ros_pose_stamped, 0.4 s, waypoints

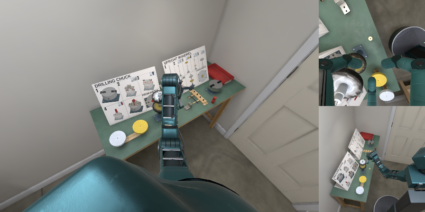R 461 345 230, 1 1 -100, -91 -40 -1, 43, tips 0 -30 136, 26 15 136, -26 15 137. Base. Head 46 52. Camera 82 53 825, 42 44 -79, 72 -69 0
pose: {position: {x: 0.4613, y: 0.3446, z: 0.2296}, orientation: {x: -0.838, y: 0.546, z: -0.003, w: 0.005}}
gripper: {position: 0.0428}
thumb: {thumb_x: 0.0000, thumb_y: -0.0300, thumb_z: 0.1362}
index: {index_x: 0.0256, index_y: 0.0148, index_z: 0.1365}
middle: {middle_x: -0.0256, middle_y: 0.0148, middle_z: 0.1366}
base: {forward: 0.0000, left: 0.0000, turn_left: 0.000}
head: {pan: 0.806, tilt: 0.913}

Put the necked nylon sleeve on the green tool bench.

pose: {position: {x: 0.4548, y: 0.4333, z: 0.2923}, orientation: {x: -0.864, y: 0.504, z: 0.001, w: -0.001}}
index: {index_x: 0.0258, index_y: 0.0146, index_z: 0.1364}
middle: {middle_x: -0.0254, middle_y: 0.0153, middle_z: 0.1365}
